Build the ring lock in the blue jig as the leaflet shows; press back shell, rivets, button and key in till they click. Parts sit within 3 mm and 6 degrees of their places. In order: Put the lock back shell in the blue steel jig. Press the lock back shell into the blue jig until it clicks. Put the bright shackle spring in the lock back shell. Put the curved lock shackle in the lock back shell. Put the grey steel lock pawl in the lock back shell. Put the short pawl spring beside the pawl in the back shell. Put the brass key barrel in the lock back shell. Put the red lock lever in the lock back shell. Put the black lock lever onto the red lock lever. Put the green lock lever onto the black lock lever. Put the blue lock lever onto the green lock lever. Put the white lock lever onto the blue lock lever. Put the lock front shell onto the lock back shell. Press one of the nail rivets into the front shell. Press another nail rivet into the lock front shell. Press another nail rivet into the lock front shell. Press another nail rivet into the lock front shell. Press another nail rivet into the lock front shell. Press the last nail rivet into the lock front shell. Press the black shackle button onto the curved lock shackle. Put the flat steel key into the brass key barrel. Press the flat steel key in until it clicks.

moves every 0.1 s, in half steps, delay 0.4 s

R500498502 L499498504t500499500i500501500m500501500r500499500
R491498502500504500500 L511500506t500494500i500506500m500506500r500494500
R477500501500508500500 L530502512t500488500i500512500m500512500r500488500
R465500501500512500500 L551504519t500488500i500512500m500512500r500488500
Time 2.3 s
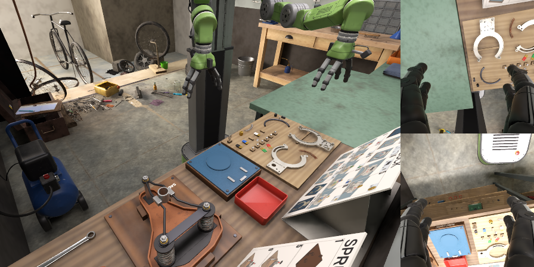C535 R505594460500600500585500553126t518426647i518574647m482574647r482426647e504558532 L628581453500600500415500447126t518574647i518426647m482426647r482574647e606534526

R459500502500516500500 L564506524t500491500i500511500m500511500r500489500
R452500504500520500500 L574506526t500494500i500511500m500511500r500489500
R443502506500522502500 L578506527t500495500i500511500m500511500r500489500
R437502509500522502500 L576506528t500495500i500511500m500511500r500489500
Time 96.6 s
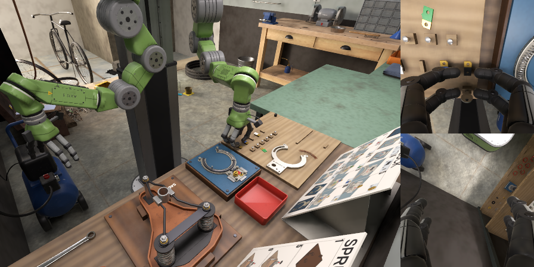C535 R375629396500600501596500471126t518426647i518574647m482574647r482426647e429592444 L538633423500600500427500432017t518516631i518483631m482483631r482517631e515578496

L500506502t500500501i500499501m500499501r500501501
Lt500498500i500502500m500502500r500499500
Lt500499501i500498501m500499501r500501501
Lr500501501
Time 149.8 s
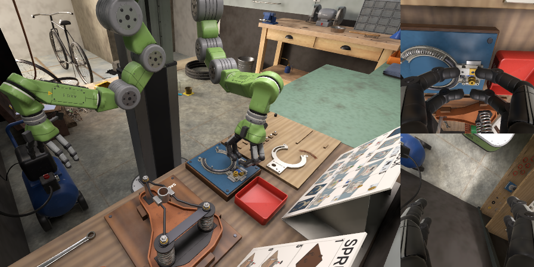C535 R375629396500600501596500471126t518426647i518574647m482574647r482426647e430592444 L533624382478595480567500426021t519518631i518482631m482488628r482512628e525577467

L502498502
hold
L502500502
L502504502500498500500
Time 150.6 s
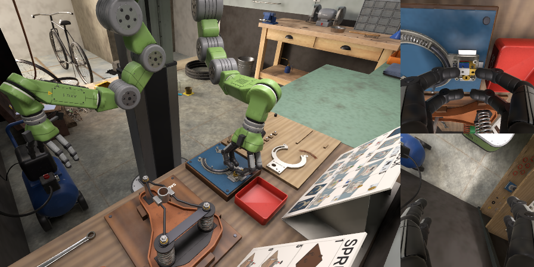C535 R375629396500600501596500471126t518426647i518574647m482574647r482426647e429592444 L531627377477595479567500426021t519518631i518482631m482488628r482512628e524576464

L502502502
hold
hold
Lt500498499i500505498
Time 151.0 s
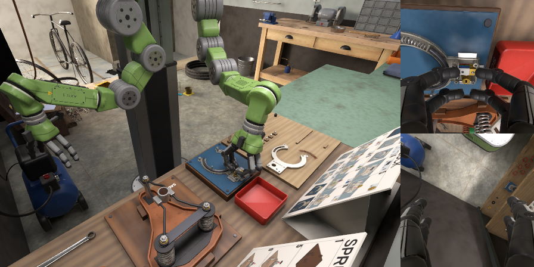C535 R375629396500600501596500471126t518426647i518574647m482574647r482426647e429592444 L531628377477595479568500426021t519518631i518482631m482488628r482512628e524576464

Lt500499500i500502500
Lt500501500i500499500m500499500r500501500
Lt500502500i500498500m500498500r500502500
Lt500503500i500497500m500497500r500503500
Lt500503500i500497500m500497500r500503500
Li500496500m500497500r500503500
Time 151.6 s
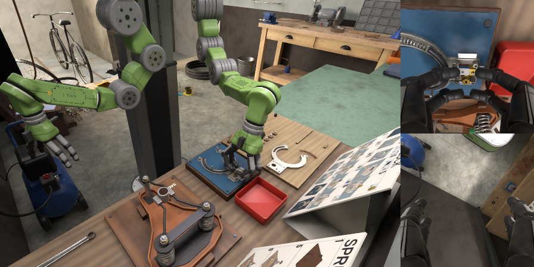C535 R375629396500600501596500471126t518426647i518574647m482574647r482426647e430592444 L531629377478595479568500426021t519518631i518481631m482488628r482512628e524576464

hold
Li500496501
Li500497501
L500496502
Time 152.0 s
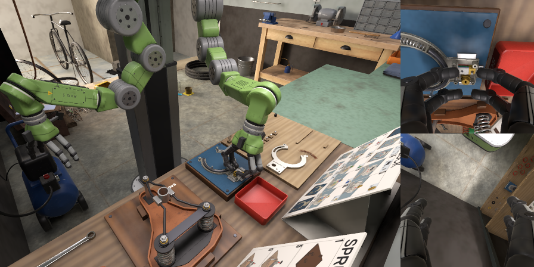C535 R375629396500600501596500471126t518426647i518574647m482574647r482426647e430592444 L532629377478595479568500426025t519521631i518480631m482485628r482515628e524576464

L502486502500494500500i500498501
L509476506500486498500i500501500m500498501r500502501
L524476511502472498500t500499500i500503499m500497501r500503501
L539484516505456497500m500497502r500504502
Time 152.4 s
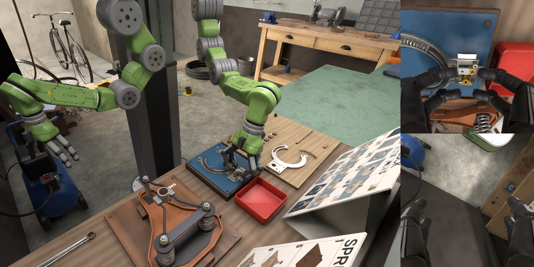C535 R375629396500600501596500471126t518426647i518574647m482574647r482426647e430592444 L532629377478595479568500426029t519522631i518477631m482483628r482517628e524577464

L548492516505444495500
L552498517507436497500m500498501e504504511
L550500517507432497500e505500505
L548502516509432498500e504500499
